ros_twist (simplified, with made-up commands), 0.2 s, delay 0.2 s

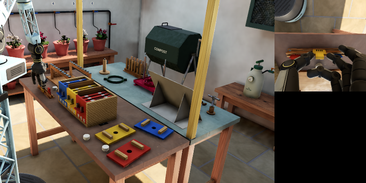R 625 105 65, 11 0 -99, 62 78 7, 40, tips 0 -32 176, 30 67 178, 0 31 178, -30 -23 135. Base. Camera -967 -970 832, 90 20 -40, 25 -97 7

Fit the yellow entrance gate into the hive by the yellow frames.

twist: {linear: {x: 0.000, y: 0.000, z: 0.000}, angular: {x: 0.00, y: 0.00, z: 0.00}}
gripper: {position: 0.023}
thumb: {thumb_x: 0.000, thumb_y: 0.041, thumb_z: 0.000}
index: {index_x: 0.000, index_y: 0.000, index_z: 0.000}
middle: {middle_x: 0.000, middle_y: -0.046, middle_z: 0.005}
ring: {ring_x: 0.000, ring_y: 0.000, ring_z: 0.000}
cmd_vel: {linear: {x: 0.000, y: 0.000}, angular: {z: 0.00}}
